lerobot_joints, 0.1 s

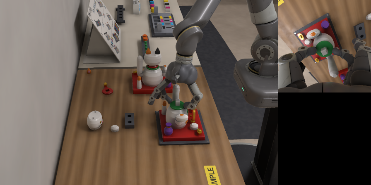R joints 28 17 63 121 -32 52 61, 459 231 110, 9 10 -99, 87 -49 3, 47, tips 0 -37 159, 30 95 176, 0 33 160, -30 96 176. Torso joints 643. Base. Camera 647 1365 904, -3 -84 -54, -100 4 0
{"j1.pos": 27.7, "j2.pos": 17.0, "j3.pos": 62.8, "j4.pos": 121.0, "j5.pos": -32.4, "j6.pos": 52.3, "j7.pos": 61.2, "grip.pos": 31, "thumb_x.pos": 0.0, "thumb_y.pos": -36.5, "thumb_z.pos": 158.7, "index_x.pos": 30.3, "index_y.pos": 95.0, "index_z.pos": 176.2, "middle_x.pos": 0.0, "middle_y.pos": 33.5, "middle_z.pos": 160.5, "ring_x.pos": -30.3, "ring_y.pos": 95.6, "ring_z.pos": 176.0, "t1.pos": 643.1, "forward.pos": 0.0, "left.pos": 0.0, "turn_left.pos": 0.0}

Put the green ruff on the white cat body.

{"j1.pos": 27.9, "j2.pos": 16.7, "j3.pos": 63.1, "j4.pos": 120.8, "j5.pos": -32.1, "j6.pos": 52.7, "j7.pos": 60.8, "grip.pos": 36, "thumb_x.pos": 0.0, "thumb_y.pos": -41.5, "thumb_z.pos": 165.7, "index_x.pos": 30.3, "index_y.pos": 95.5, "index_z.pos": 176.2, "middle_x.pos": 0.0, "middle_y.pos": 38.5, "middle_z.pos": 165.5, "ring_x.pos": -30.3, "ring_y.pos": 95.8, "ring_z.pos": 175.9, "t1.pos": 643.2, "forward.pos": 0.0, "left.pos": 0.0, "turn_left.pos": 0.0}
